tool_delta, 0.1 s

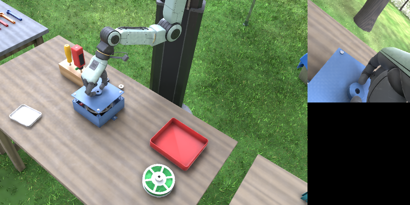R -194 908 876, 0 100 0, -60 0 -80, 16, tips 22 31 130, 24 79 132, 8 53 80, -14 50 72. Camera 1021, 6 74 67, 100 -7 0

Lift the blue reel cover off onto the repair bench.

R501505475500500500485t500509496i501489495m500500499r500500498
